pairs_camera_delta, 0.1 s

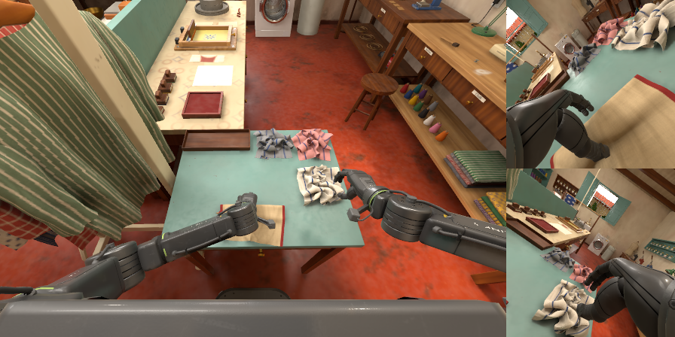R 252 55 578, -17 30 94, 0 -95 30, 30, tips 13 18 104, 20 60 105, 5 60 105, -8 34 56, -18 33 50. L -5 150 712, 0 56 83, -9 82 -56, 59, tips 13 -3 105, 20 -75 106, 5 -75 106, -9 -34 55, -18 -34 49. Base. Head 0 54. Camera 1498, 0 -58 -81

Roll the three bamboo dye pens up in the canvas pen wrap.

R: position x=-17 y=+7 z=+10 rotation rx=-0.6 ry=+0.0 rz=+0.0 grip=-6 thumb thumb_x=+0 thumb_y=+2 thumb_z=+0 index index_x=+0 index_y=-4 index_z=+0 middle middle_x=+0 middle_y=-4 middle_z=+0 little little_x=-1 little_y=+0 little_z=-1 | L: position x=-2 y=-11 z=-16 rotation rx=+0.4 ry=+1.8 rz=+1.8 grip=-20 thumb thumb_x=+0 thumb_y=-12 thumb_z=+0 index index_x=+0 index_y=+11 index_z=+0 middle middle_x=+0 middle_y=+12 middle_z=+0 ring ring_x=+0 ring_y=+1 ring_z=+0 little little_x=+1 little_y=+1 little_z=+1 | base forward=+0 left=+0 turn_left=+0.0 | head pan=+0.1 tilt=+0.0
